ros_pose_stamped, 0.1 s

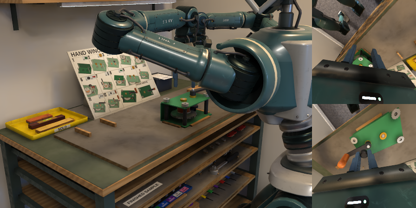R 412 -153 185, -1 -1 -100, 27 96 -1, 21. L 297 92 217, 3 -6 -100, 87 50 0, 45. Base. Camera -303 941 490, 61 -72 -32, -76 -65 0
right_pose: {position: {x: 0.4124, y: -0.1531, z: 0.1852}, orientation: {x: -0.138, y: -0.990, z: 0.006, w: 0.004}}
right_gripper: {position: 0.0207}
left_pose: {position: {x: 0.2965, y: 0.0920, z: 0.2165}, orientation: {x: 0.500, y: 0.865, z: -0.017, w: 0.029}}
left_gripper: {position: 0.0451}
base: {forward: 0.0000, left: 0.0000, turn_left: 0.000}

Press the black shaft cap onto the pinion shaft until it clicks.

right_pose: {position: {x: 0.4179, y: -0.1380, z: 0.1562}, orientation: {x: -0.129, y: -0.992, z: 0.003, w: 0.001}}
right_gripper: {position: 0.0004}
left_pose: {position: {x: 0.2800, y: 0.1347, z: 0.2056}, orientation: {x: 0.501, y: 0.866, z: -0.002, w: 0.001}}
base: {forward: 0.0002, left: 0.0000, turn_left: 0.000}
